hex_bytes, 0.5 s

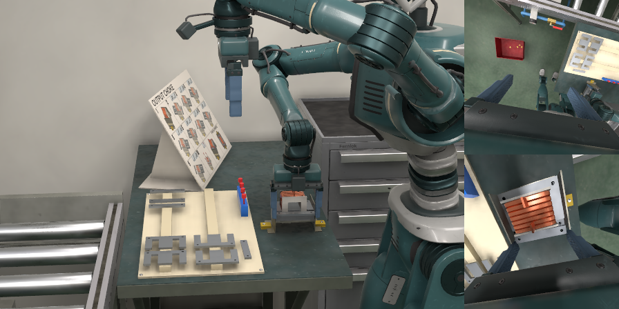R 148 732 1756, 0 100 6, 100 0 3, 95. L -2 346 1353, 0 100 0, -7 0 100, 110. Base. Camera 788, 0 31 95, 100 1 0

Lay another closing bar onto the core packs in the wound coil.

8368148167FA80179D004800800800800800800000800800800
